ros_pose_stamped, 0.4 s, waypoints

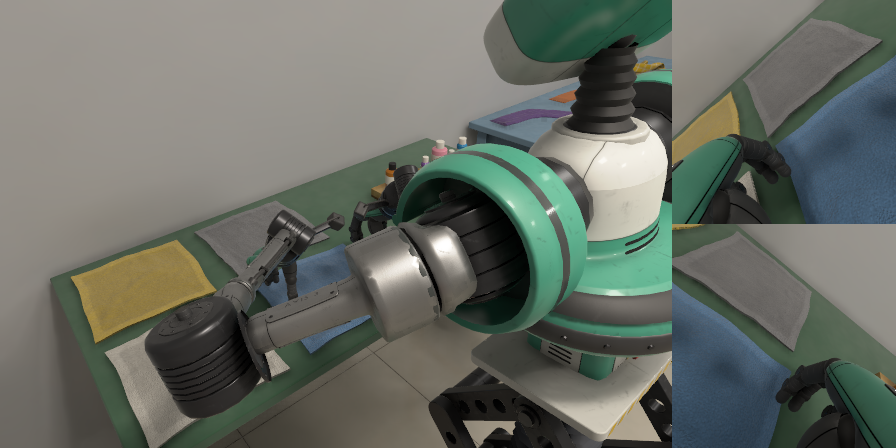R 462 -18 71, 0 0 -100, 100 -7 0, 60, tips 15 9 125, 24 84 126, 6 84 125, -10 40 66, -22 39 60. L 474 209 70, 0 0 -100, -100 7 0, 69, tips 15 -4 124, 24 -87 126, 6 -89 125, -10 -40 66, -21 -39 60. Base. Camera -212 577 694, 68 -51 -53, -62 -78 -4
right_pose: {position: {x: 0.4621, y: -0.0181, z: 0.0708}, orientation: {x: 0.730, y: 0.683, z: 0.002, w: 0.001}}
right_gripper: {position: 0.0599}
right_thumb: {thumb_x: 0.0152, thumb_y: 0.0093, thumb_z: 0.1246}
right_index: {index_x: 0.0240, index_y: 0.0839, index_z: 0.1256}
right_middle: {middle_x: 0.0065, middle_y: 0.0844, middle_z: 0.1254}
right_ring: {ring_x: -0.0099, ring_y: 0.0405, ring_z: 0.0660}
right_little: {little_x: -0.0216, little_y: 0.0388, little_z: 0.0595}
left_pose: {position: {x: 0.4736, y: 0.2094, z: 0.0695}, orientation: {x: 0.683, y: -0.731, z: 0.000, w: 0.002}}
left_gripper: {position: 0.0690}
left_thumb: {thumb_x: 0.0153, thumb_y: -0.0041, thumb_z: 0.1244}
left_index: {index_x: 0.0237, index_y: -0.0869, index_z: 0.1255}
left_middle: {middle_x: 0.0061, middle_y: -0.0894, middle_z: 0.1254}
left_ring: {ring_x: -0.0096, ring_y: -0.0398, ring_z: 0.0660}
left_little: {little_x: -0.0214, little_y: -0.0386, little_z: 0.0597}
base: {forward: 0.0000, left: 0.0000, turn_left: 0.000}

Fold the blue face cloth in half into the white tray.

right_pose: {position: {x: 0.4607, y: -0.0116, z: 0.0432}, orientation: {x: 0.733, y: 0.680, z: 0.002, w: 0.001}}
right_thumb: {thumb_x: 0.0152, thumb_y: 0.0094, thumb_z: 0.1246}
right_index: {index_x: 0.0232, index_y: 0.0844, index_z: 0.1253}
right_middle: {middle_x: 0.0064, middle_y: 0.0847, middle_z: 0.1253}
right_ring: {ring_x: -0.0100, ring_y: 0.0405, ring_z: 0.0661}
right_little: {little_x: -0.0212, little_y: 0.0393, little_z: 0.0591}
left_pose: {position: {x: 0.4754, y: 0.2060, z: 0.0424}, orientation: {x: 0.680, y: -0.733, z: 0.000, w: 0.002}}
left_gripper: {position: 0.0585}
left_thumb: {thumb_x: 0.0154, thumb_y: -0.0086, thumb_z: 0.1244}
left_index: {index_x: 0.0237, index_y: -0.0848, index_z: 0.1256}
left_middle: {middle_x: 0.0061, middle_y: -0.0844, middle_z: 0.1254}
left_ring: {ring_x: -0.0096, ring_y: -0.0399, ring_z: 0.0659}
left_little: {little_x: -0.0213, little_y: -0.0386, little_z: 0.0596}
base: {forward: 0.0000, left: 0.0002, turn_left: 0.000}
